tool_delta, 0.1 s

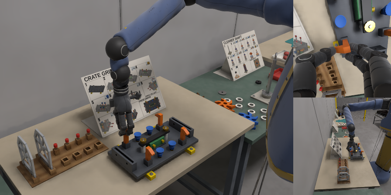R -92 790 1093, 1 100 -1, 42 -1 -91, 27, tips 0 -27 177, 15 26 179, -15 19 177. Base. Camera 919, 1 50 86, 100 -1 0

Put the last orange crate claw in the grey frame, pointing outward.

R500500515500500500485t500507498i500487496m500499500
